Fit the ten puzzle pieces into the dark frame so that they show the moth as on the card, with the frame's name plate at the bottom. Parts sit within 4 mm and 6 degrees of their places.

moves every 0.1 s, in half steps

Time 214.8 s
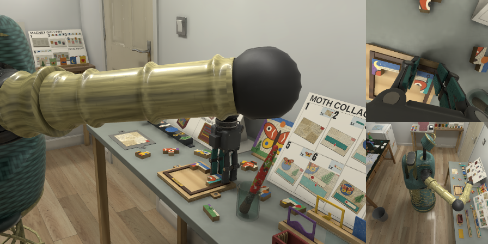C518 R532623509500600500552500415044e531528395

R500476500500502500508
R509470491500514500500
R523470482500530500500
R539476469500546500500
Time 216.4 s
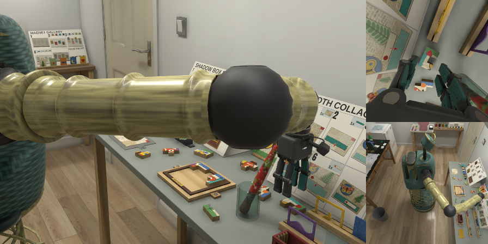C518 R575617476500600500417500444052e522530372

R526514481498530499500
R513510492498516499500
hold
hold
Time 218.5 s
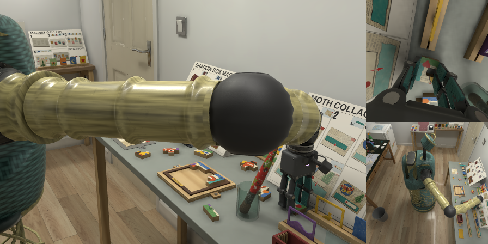C518 R576627474500600500412500452038e522533373

R499480502500500500504
R498464499
R498454499
R500464500
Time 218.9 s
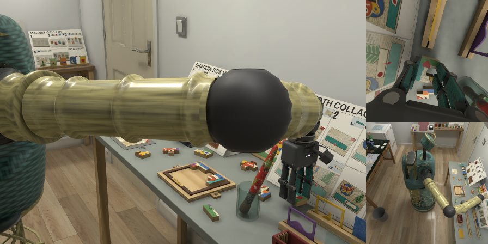C518 R576619473500600500412500452038e521531371

R499484502
hold
R500500500
R499498502
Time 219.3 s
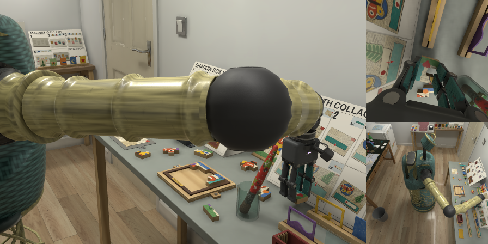C518 R576618473500600500412500452038e521531371

R490490510500510500500
R480482525500522500500e504498508
R464480543500534500500
R447482560500546500500
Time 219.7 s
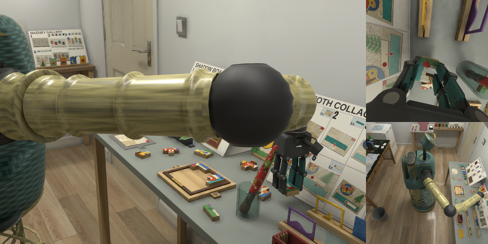C518 R571615480500600500405500470038e522530373

R433484570500554500500
R421488572500560500500
R412494565500562500500
R403496556500564503500
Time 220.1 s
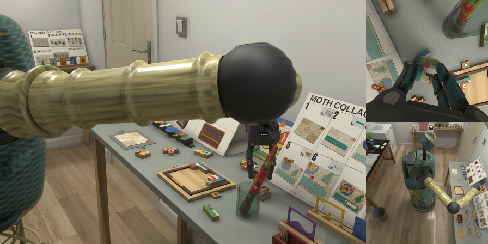C518 R553613494501600500401501515038e525525381

R396498541500564503500e506488519
R394502527500564500500e503494512
R392506513500564500500e501496506
R392508503502564501500
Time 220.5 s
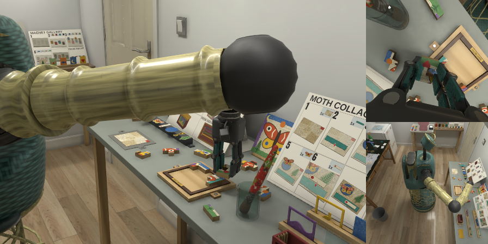C518 R531614499501600500419501558038e526522385

R397512495500560503500
R409516489500552503500
R432520488500542503500
R457520491499530502500
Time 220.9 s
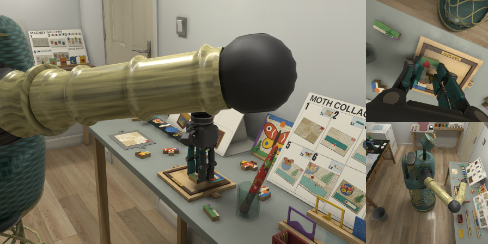C518 R513618497500600500444500583038e526522384

R478514496499518502500
R491506499
hold
R500500500
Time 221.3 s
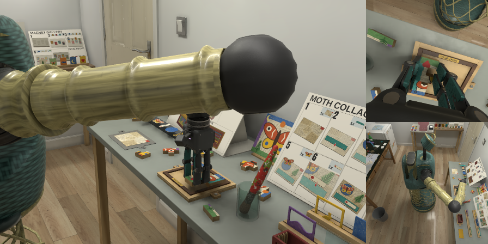C518 R511619497500600500449500586038e526522385

hold
hold
R498502499
R498506499
R497510500
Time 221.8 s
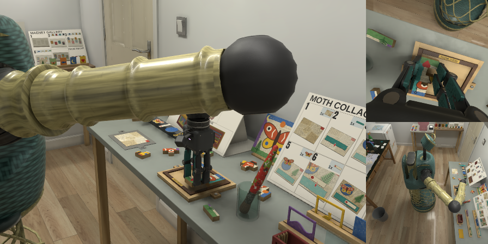C518 R511620497499600500449500586038e526523385

R499510502
R500510500
R500510500
R500510500
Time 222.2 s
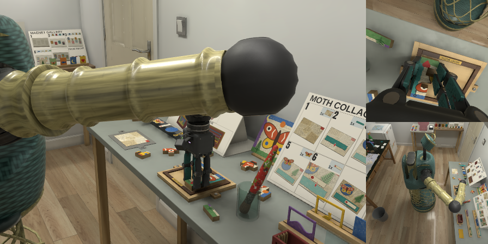C518 R511622497499600500449500586038e527523385

R500508500
R500504497
R500502497
R501502498
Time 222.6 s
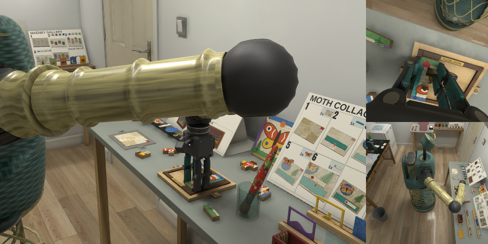C518 R512623496500600500449500586038e527524385

hold
R500502500
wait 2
R500502500500502500510
R500502500500502500505e501508496
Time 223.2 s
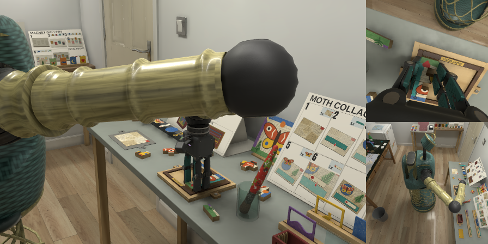C518 R512624496500600500449500586042e527524385

hold
hold
R500496500
R500482500
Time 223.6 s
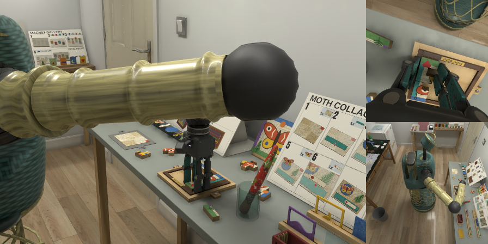C518 R512624496500600500449500586044e527525385

R500470507500498500540
R502466531500496500540
R506468561500492500540
R508474592500488500525
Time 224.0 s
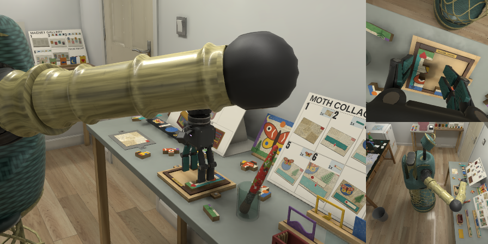C518 R513617503500600500447500585084e528521391

R508484612500486500500
R511490621500484500500e528482626
R512496624500484500500e522492627
R512500624501486498500e516498625
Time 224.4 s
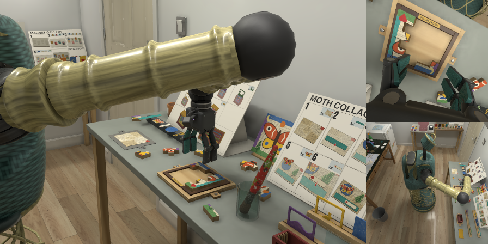C518 R515615528499600499438500578085e533516417

R511504621501486498500
R510508613503486500500
R509514600503488500500
R508520572501490498500
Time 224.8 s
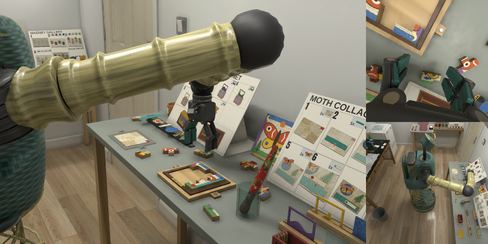C518 R517616552500600499430500572085e535517441

R503522547501492498500
R502512521
R501504506
hold
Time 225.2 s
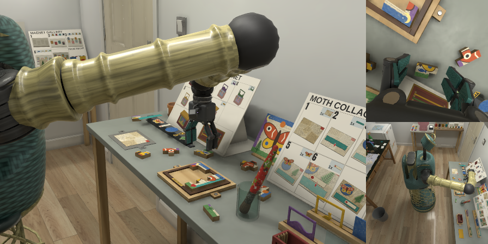C518 R518619558500600500428500569085e535518448

hold
R495514497500498500487
R489528495500496500500
R491532496
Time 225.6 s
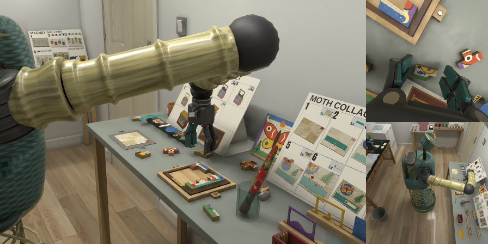C518 R517622557500600500427500568071e535520448

R498526499
R500516500
R500508500
hold
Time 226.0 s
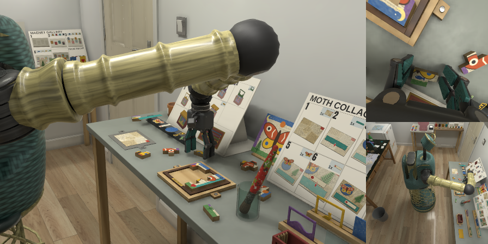C518 R517626557500600500427500568072e535522449

hold
R497500500500500500481
hold
R500500500
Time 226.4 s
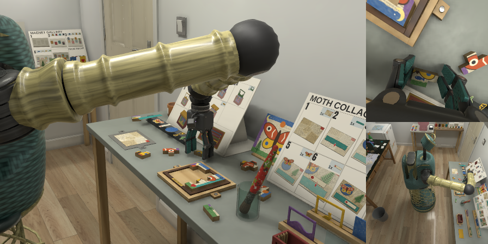C518 R516626557500600500427500568058e535522449

hold
R500498500
R499490502500500500493
R499478502500500500504
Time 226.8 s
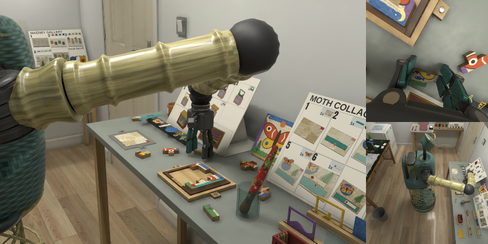C518 R516625557500600500426500568058e535521449

R500462500
R498454499
R500468500e500492490
Re501500496
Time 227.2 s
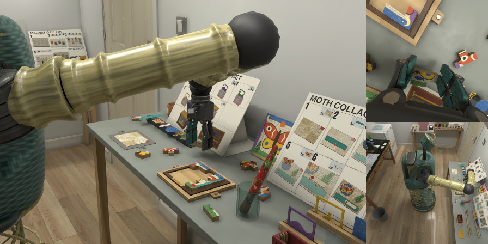C518 R516618557500600500426500568058e535518447

hold
R499500502
hold
hold
hold
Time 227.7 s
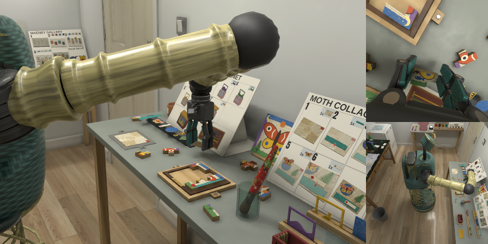C518 R516618557500600500427500568058e535518447

R499492494500486500500
R498484486500470500500
R496482475500454500500
R496486465500444500500
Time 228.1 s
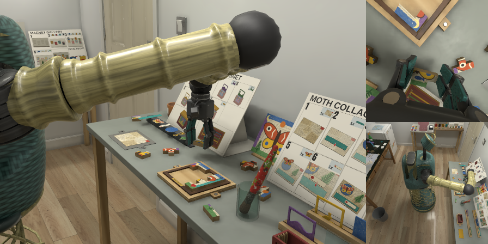C518 R516616554500600500414500551058e535517443

R496488458500436500500
R495490455500430500500e504510446
R495494452500428500500
R493496451499428502500
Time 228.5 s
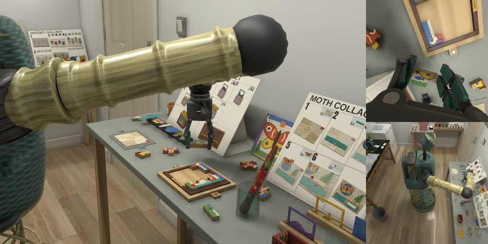C518 R515614545500600500400500503058e535519432

R495496452499430502500
R494496454500428500500
R492498453500428500500
R493500451498428499500
